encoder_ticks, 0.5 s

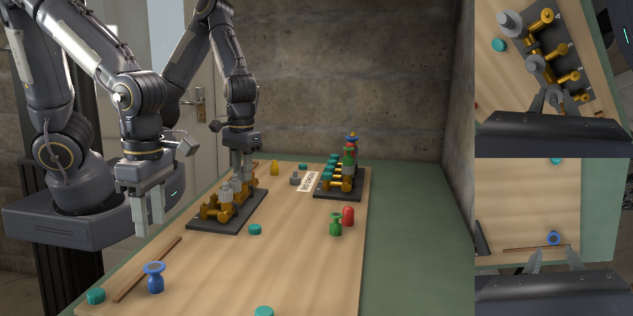R joints -22 8 -41 117 -17 51 -9, 348 -336 145, 0 0 -100, 1 -100 0, 46. L joints -8 30 19 117 -37 50 -69, 373 85 102, 0 0 -100, -84 54 0, 33. Torso joints 512. Base. Camera 715 -909 447, -32 91 -27, 94 33 -3
1803,2141,1581,3378,1851,2633,1943,46,1959,2392,2269,3376,1625,2617,1266,33,512,0,0,2048

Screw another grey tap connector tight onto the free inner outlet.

1803,2141,1581,3378,1851,2633,1943,46,2089,2431,2429,3375,1533,2670,563,0,512,0,0,2048
